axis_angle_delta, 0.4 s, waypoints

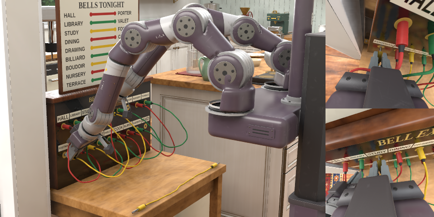R 607 113 227, 71 4 -70, 1 -100 -5, 13. L 603 232 126, 68 -12 -73, -1 -99 15, 14. Base. Camera -530 1380 646, 54 -81 -22, -83 -56 1

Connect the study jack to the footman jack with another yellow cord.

right position: 2.1 0.0 0.1; rotation: 0.28 -0.96 0.06 0.8; gripper: 0.0
left position: 2.6 0.0 0.1; rotation: 0.01 -1.00 0.07 1.6; gripper: 0.0
base: 0.0 0.0 0.0
